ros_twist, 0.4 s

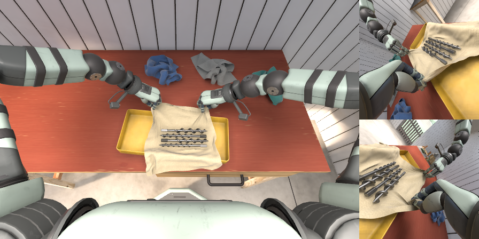R 467 -90 942, 8 20 -98, 7 98 21, 0, tips 11 37 102, 18 40 105, 3 41 106, -11 38 102. L 478 102 945, 8 -1 -100, 8 100 0, 0, tips 11 -34 104, 19 -40 105, 3 -42 106, -11 -38 102. Base. Head 0 62. Camera 120 0 1515, 47 0 -88, 0 -100 0

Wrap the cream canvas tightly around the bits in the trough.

right_twist: {linear: {x: 0.039, y: 0.001, z: -0.043}, angular: {x: 0.00, y: 0.00, z: 0.00}}
right_gripper: {position: 0.000}
right_thumb: {thumb_x: 0.000, thumb_y: 0.000, thumb_z: 0.000}
right_index: {index_x: 0.000, index_y: 0.000, index_z: 0.000}
right_middle: {middle_x: 0.000, middle_y: 0.000, middle_z: 0.000}
right_ring: {ring_x: 0.000, ring_y: 0.000, ring_z: 0.000}
left_twist: {linear: {x: 0.034, y: -0.001, z: -0.034}, angular: {x: 0.00, y: 0.00, z: 0.00}}
left_gripper: {position: 0.001}
left_thumb: {thumb_x: 0.000, thumb_y: 0.000, thumb_z: 0.000}
left_index: {index_x: 0.000, index_y: 0.000, index_z: 0.000}
left_middle: {middle_x: 0.000, middle_y: 0.000, middle_z: 0.000}
left_ring: {ring_x: 0.000, ring_y: 0.000, ring_z: 0.000}
cmd_vel: {linear: {x: 0.000, y: 0.000}, angular: {z: 0.000}}
head: {pan: 0.00, tilt: 0.00}
